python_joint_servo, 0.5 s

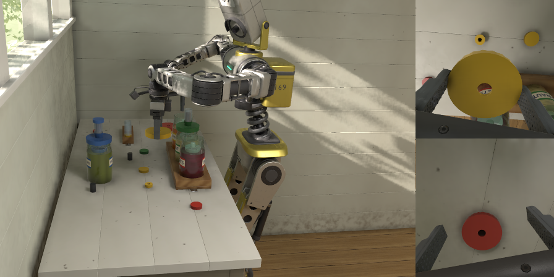R joints 71 97 -91 120 -94 72 -91, 285 -413 116, -3 6 -100, 91 40 0, 110. L joints 95 44 -93 115 -87 89 61, 393 154 212, 0 1 -100, -16 -99 -1, 90. Torso joints 457. Base. Camera 517 1670 750, -19 -92 -34, -98 18 5
right.servo_j([1.237, 1.698, -1.580, 2.098, -1.639, 1.258, -1.586])
right.gripper.move(0.110)
left.servo_j([1.651, 0.775, -1.630, 2.000, -1.520, 1.550, 1.063])
left.gripper.move(0.090)
torso.move(0.457)
base.move(0.000, 0.000, 0.000)

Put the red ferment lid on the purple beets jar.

right.servo_j([1.138, 1.659, -1.672, 1.863, -1.696, 1.053, -1.626])
left.servo_j([1.710, 0.378, -1.592, 1.838, -1.440, 1.565, 1.299])
left.gripper.move(0.080)
torso.move(0.456)
